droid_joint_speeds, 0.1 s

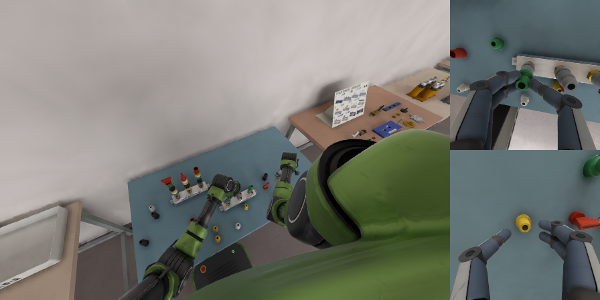R joints 50 12 71 -18 -55 -144, 379 -603 859, -2 13 -99, -18 97 14, 45, tips 0 -32 145, 12 30 146, -12 31 147. L joints -52 14 80 19 -69 140, 370 -188 927, 0 16 -99, 1 -99 -16, 13, tips 0 14 142, 12 -15 145, -12 -16 145. Torso joints 789. Base. Camera 101 -36 1788, 55 -26 -79, -43 -90 0

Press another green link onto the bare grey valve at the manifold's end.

[-0.02, 0.07, -0.34, -0.13, 0.25, 0.15, 0.82, 0.000, 0.040, 0.000, 0.000, -0.040, 0.000, 0.000, -0.042, 0.000, 0.01, -0.01, 0.14, -0.01, -0.13, 0.04, 1.00, 0.000, 0.140, 0.075, 0.000, -0.125, 0.055, 0.000, -0.130, 0.056, 0.001, 0.000, 0.000, 0.00]
